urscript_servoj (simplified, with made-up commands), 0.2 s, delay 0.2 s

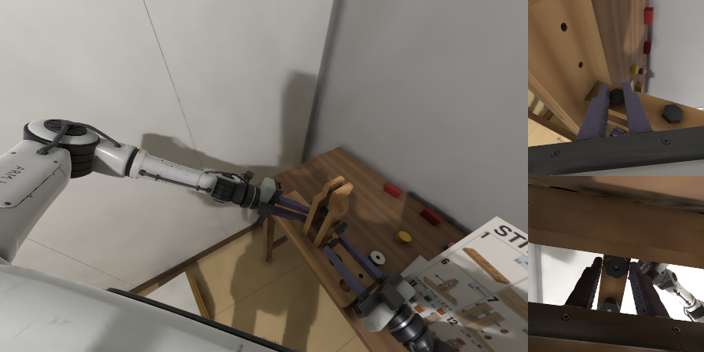R joints 50 61 -121 113 -102 -54 -33, 381 -114 84, 69 72 -1, -72 69 -1, 43. L joints 80 39 -119 100 22 11 153, 457 -27 83, 19 -88 -44, 36 -35 87, 22. Torso joints 394. Base. Head 15 47. Camera 147 21 562, 66 18 -73, 26 -97 0
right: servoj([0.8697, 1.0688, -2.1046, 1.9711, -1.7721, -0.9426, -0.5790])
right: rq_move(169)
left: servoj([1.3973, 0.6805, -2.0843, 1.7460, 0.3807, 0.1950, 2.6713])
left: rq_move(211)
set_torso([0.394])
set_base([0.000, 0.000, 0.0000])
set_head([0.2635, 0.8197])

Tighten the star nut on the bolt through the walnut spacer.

right: servoj([0.8322, 1.0783, -2.0618, 1.9728, -1.7881, -0.9298, -1.4424])
left: servoj([1.4007, 0.6804, -2.0856, 1.7480, 0.3814, 0.1943, 2.6734])
left: rq_move(255)
set_torso([0.393])
set_base([0.000, 0.000, 0.0003])
set_head([0.2618, 0.8197])
